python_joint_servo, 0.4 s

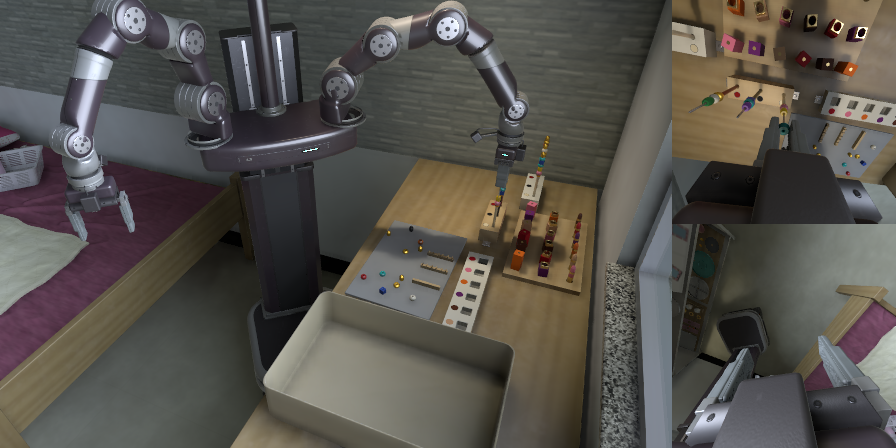R joints 46 8 40 94 0 38 -46, 309 -446 301, 0 0 -100, 0 -100 0, 94. L joints 61 45 17 82 0 36 -11, 279 590 208, 0 0 -100, 77 -64 0, 16. Torso joints 816. Base. Camera 1321 -139 951, -79 18 -59, 26 97 -4
right.servo_j([0.804, 0.140, 0.700, 1.637, 0.000, 0.665, -0.804])
right.gripper.move(0.094)
left.servo_j([1.072, 0.794, 0.303, 1.423, -0.003, 0.622, -0.191])
left.gripper.move(0.016)
torso.move(0.816)
base.move(0.000, 0.000, 0.000)

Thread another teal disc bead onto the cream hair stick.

right.servo_j([0.803, 0.140, 0.700, 1.638, -0.001, 0.665, -0.803])
left.servo_j([1.074, 0.839, 0.316, 1.400, -0.003, 0.586, -0.192])
left.gripper.move(0.000)
